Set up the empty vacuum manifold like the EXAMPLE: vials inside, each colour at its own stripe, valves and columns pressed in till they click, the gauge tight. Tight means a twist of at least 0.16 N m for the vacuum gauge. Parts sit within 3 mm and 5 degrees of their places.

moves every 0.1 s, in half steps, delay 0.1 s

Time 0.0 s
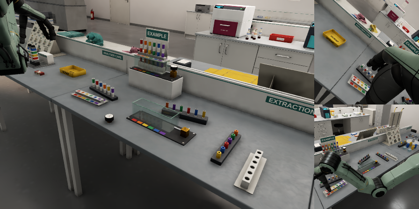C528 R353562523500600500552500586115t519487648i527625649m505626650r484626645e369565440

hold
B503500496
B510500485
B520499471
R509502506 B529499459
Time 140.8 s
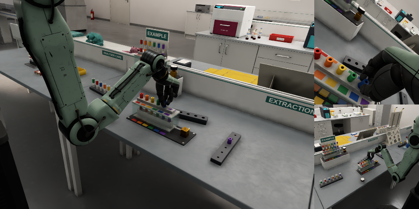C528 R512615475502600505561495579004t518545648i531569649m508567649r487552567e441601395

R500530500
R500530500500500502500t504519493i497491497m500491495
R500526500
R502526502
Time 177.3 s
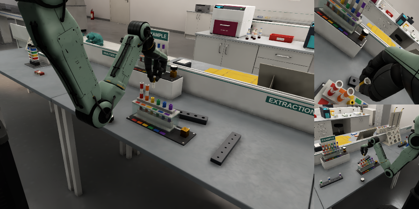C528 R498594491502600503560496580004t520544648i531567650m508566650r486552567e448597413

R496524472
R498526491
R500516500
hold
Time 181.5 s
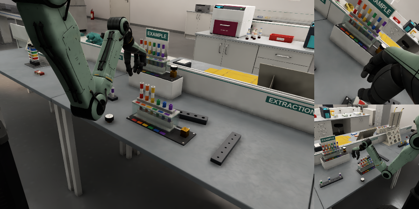C528 R471593512501600503554497584026t519534648i531579650m508579650r486549579e441596421

R426512572500494500500
R428512573502494500500
R428514571502494502500
R428516571500494502500
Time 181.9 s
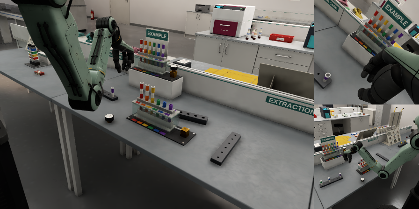C528 R454596529501600502550498587026t519534648i531579650m508579650r486549579e436592430

R428518573500494500500
R428520573
R426520570502496500500
R428522571502494500500
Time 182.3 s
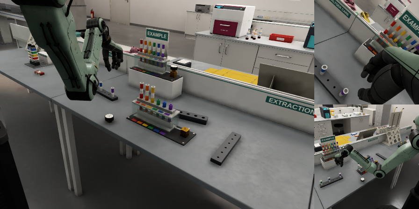C528 R438600545501600501547499588026t519534648i531579650m508579650r486549579e430587440

R428524571502494502500
R430526571500494502500
R430528569500494500500
R433532568502494500500
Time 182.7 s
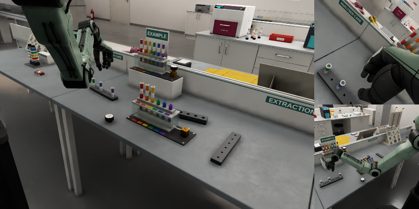C528 R421605560500600499543500590026t519534648i531579650m508579650r486549579e423579450

R435534566502494500500
R443536559502496500500
R450540553504496503500
R461544541504494503500
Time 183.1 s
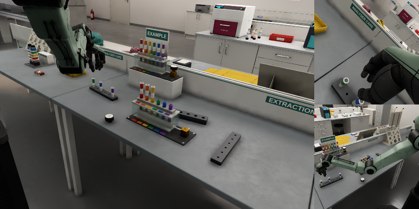C528 R407613574501600499539501592026t519534648i531579650m508579650r486549579e416569461

R474546527
R487544516502498500500
R499534506
R504520501
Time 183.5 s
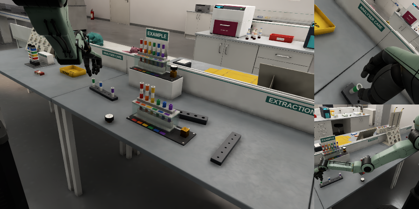C528 R401623580500600499537501593026t519534648i531579650m508579650r486549579e413561466

R504510499
hold
hold
hold
R500506498
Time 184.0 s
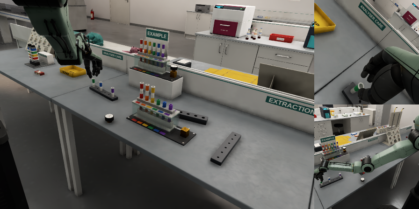C528 R402625580500600500537500593026t519534648i531579650m508579650r486549579e413561466

R500514498
R500530498
R502540500t500501500i500499500m500499500
R502532500t500504500i500496500m500496500
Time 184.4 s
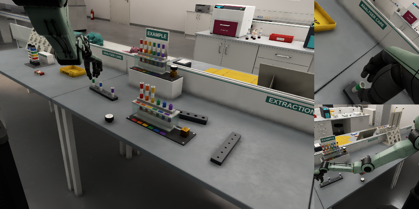C528 R402628579500600500537500593026t519534648i531579650m508579650r486549579e413561466

R500516500
R500506498t500504500i500496500m500496500
Rt500503500i500496500m500496500
Rt500503500i500496500m500496500
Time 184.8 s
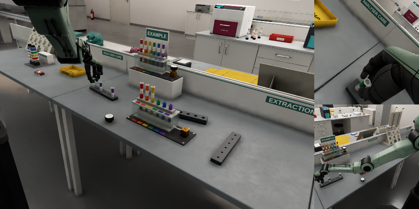C528 R402633580500600500537500593018t519538648i531575650m508575650r486549579e413560467

Rt500503500i500495500m500496500
R500494500t500504500i500495500m500496500
R500486500t500504500i500495500m500496500
R500478500t500504500i500495500m500495500
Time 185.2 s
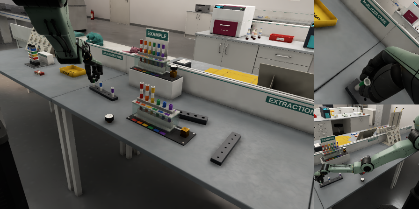C528 R402632580500600500537500593009t520542648i531569650m508570650r486549579e413561467

R500470498t500499500i499500500m500495500
R510460492t500504499i499498499m500499499
R522454482500502500500t501512497i498495498m500498498r500500497
R534450472500504500500t502518494i498492497m500496497
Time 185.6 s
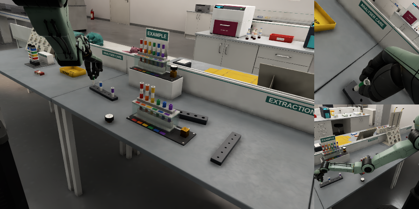C528 R403626579500600500537500593007t520541649i531568650m508566650r486549579e414563465

R544448466500504500500m500494497r500500496
R556450457498504500500t501516495i498490497m499492497r500500497
R566454448498504500500r500500497
R574460442498506500500r500500497
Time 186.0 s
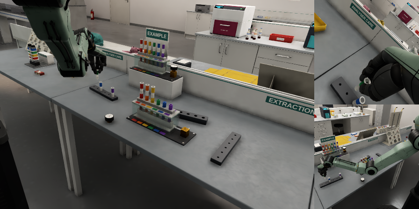C528 R412614571500600501540499592004t520545648i531568650m508567650r486549575e419572457

R577466434498506500500r500501497
R582472431498506500500
R584478432498506500500r500501497
R582480431498506498500
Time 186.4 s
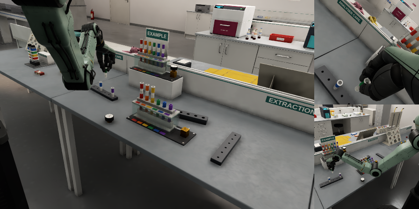C528 R429606557500600501543499590003t519545649i531567651m507566650r486550571e426582448

R582480431498506498500i498489496m500495497r500501497
R582482431498506500500
R582484429498506500500
R584482430498506500500
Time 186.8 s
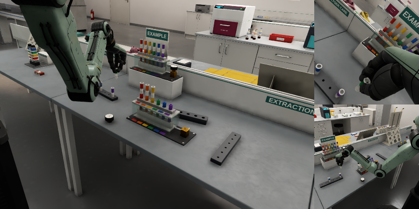C528 R447602542500600502547498588001t519546648i531567651m507565649r486551568e433588438

R584482432498506500500
R584482432
R584484432498504500500
R586486432500506498500
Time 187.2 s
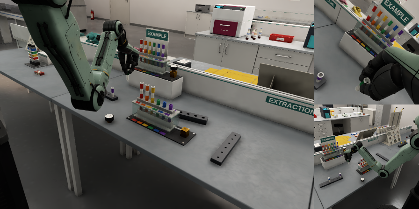C528 R465598527500600502550498586001t519546648i532567651m507565649r486551568e439592429

R588488433498506498500
R585488434498506500500
R585488434500506500500m501496499r500501500
R584490432500506498500
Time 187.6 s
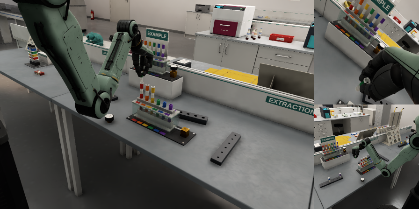C528 R484595511501600503554497584001t519546648i532567651m507565649r486551568e446595422

R579492427498506498500
R569496423498506500500
R554498419500506500500
R533504423500506498500
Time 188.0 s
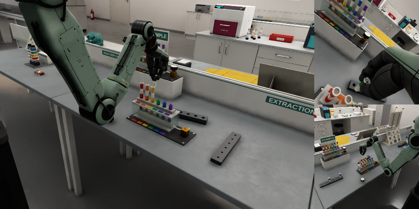C528 R501593495501600503558497582001t519546648i532567651m508565650r486552568e451596415

R510514435
R497522456498504500500
R495526483
R498520498
